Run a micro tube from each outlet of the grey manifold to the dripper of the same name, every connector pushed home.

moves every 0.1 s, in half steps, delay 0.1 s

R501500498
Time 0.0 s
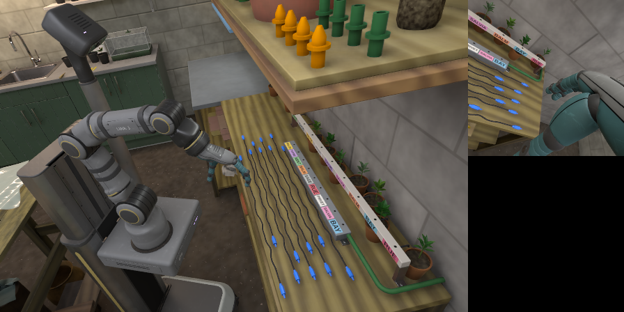C536 R481616385500600500597500478080t513490603i518589604m503590605e383591411

R501494498
R501480498e500482500
R501462498e500464500
R503446499e502448501
R501436498e503442499
R501436498e503442499
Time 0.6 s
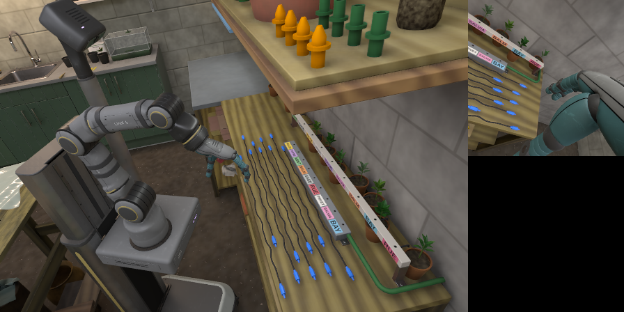C536 R481611385500600500597500478080t513490603i518589604m503590605e383587411

R501438498e501442498
R501450498e498444499
R503466499e497454501
hold
hold
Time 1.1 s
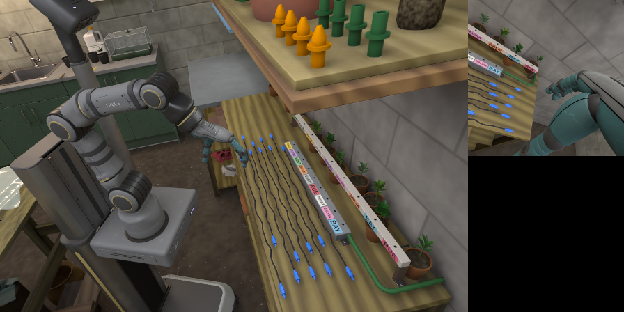C536 R481600385500600500597500478080t513490603i518589604m503590605e383575411

hold
R501498498
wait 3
Ri499500500m500492500
Ri497500500m500471494
Ri496500500m501453476
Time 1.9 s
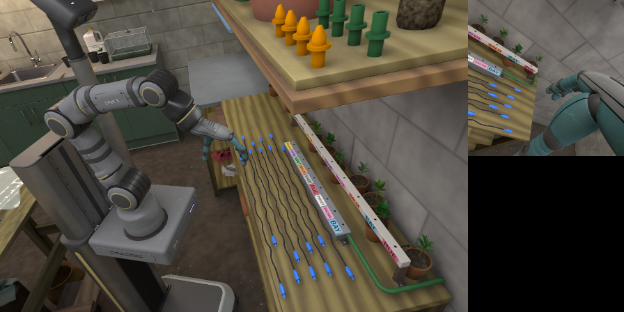C536 R481599385500600500597500478080t513490603i518589604m503588605e383574411

Ri496500500m502458464
Rm502476467
hold
Rm500498493
Rm500500495
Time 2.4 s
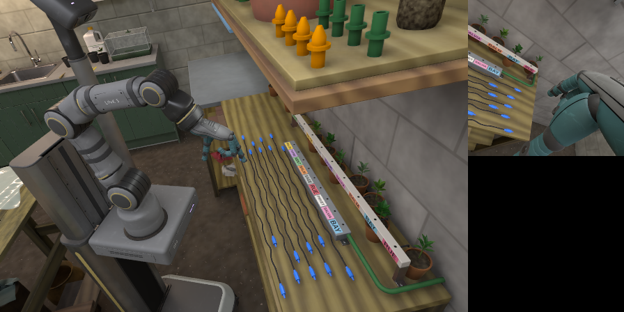C536 R481599385500600500597500478060t513490603i513588604m505537567e383574411

R501512498t500503501i500496501
R501548498t500508501i500491498
R501586498t500511497i500488492
R501614498t500511492i500490489
R501624498t500511488i500491488
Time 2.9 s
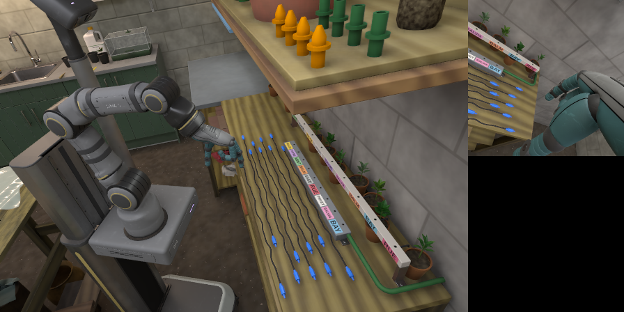C536 R481605385500600500597500478047t513497604i513577604m505537563e382574412

R501624498t500510489i500490493
R501616498t501512493i501490496
R501598498t501511497i501491499
R500576500t501509499
R500546500t501509499i501495500
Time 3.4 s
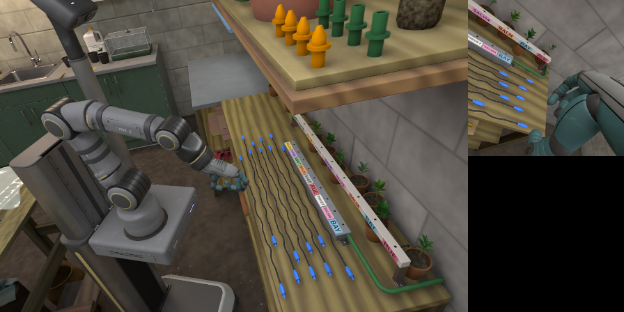C536 R481629385500600500597500478022t514514591i514562591m505537563e381575412

Rt500501500i500499500
R501508498t499503498i501492497m500500498
Rt499497500i500498500m500499500
Rt500502500
Rt501506499i501495499m500499500
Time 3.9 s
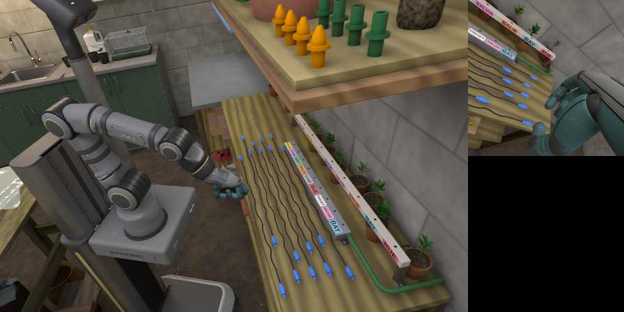C536 R481635385500600500597500478012t514521590i515554590m505537561e381574412

Rt501500500i500501500m500501500
Rt501500500m500501500
R502498497t500499500i499503501
hold
R504500498t500501500
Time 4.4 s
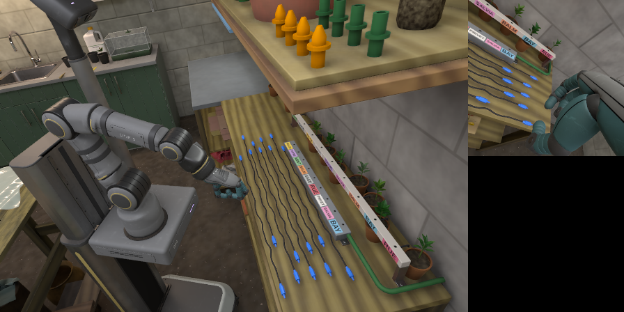C536 R481635385500600500597500478011t515522590i515556591m505537562e381574412

hold
hold
hold
hold
B501504506
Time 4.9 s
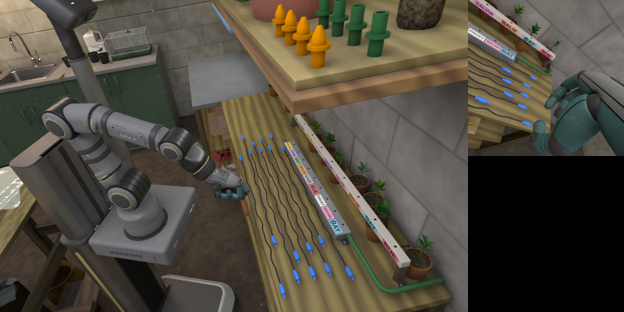C536 R481635385500600500597500478011t514523590i514556591m505537562e382574411

B503513519
B506524535
B509534549
B510542560
B510546567
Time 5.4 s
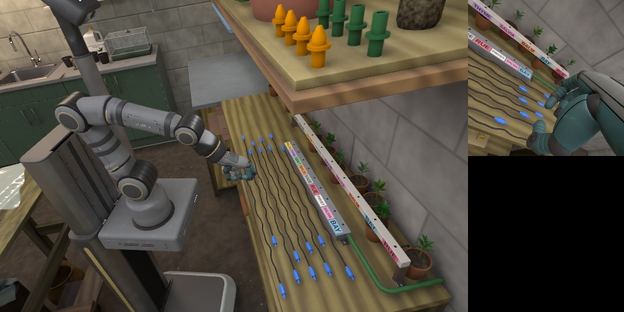C536 R489635407500600500599500489011t514523590i514556591m505537562e386574420

B510547569
B510544565
B509539557
B507531545
B505520530
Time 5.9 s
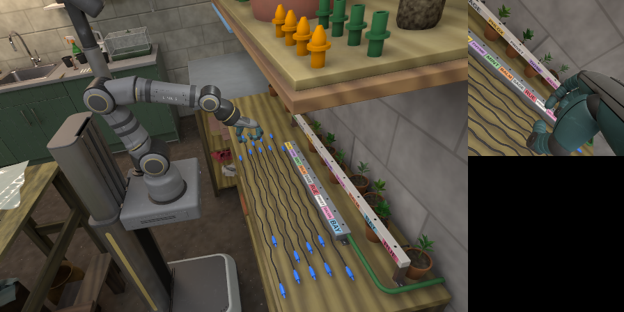C536 R496635454500600500599500513010t514523590i514556591m505537562e393574442

B502509514
hold
hold
hold
hold
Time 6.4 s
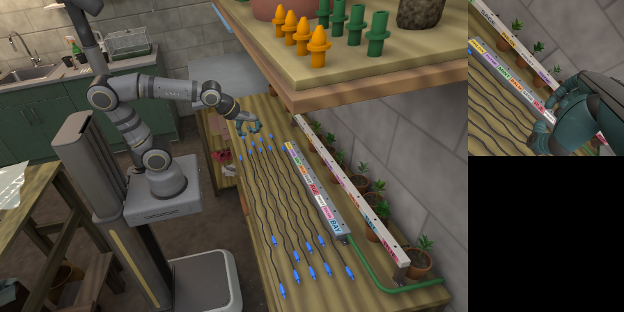C536 R496635461500600500599500517010t514523590i514556591m505537562e394574447

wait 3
R506502499503502502500
R510506499507506504500
R518512497514512508500
R525518497521518511500
R535526493528524515500
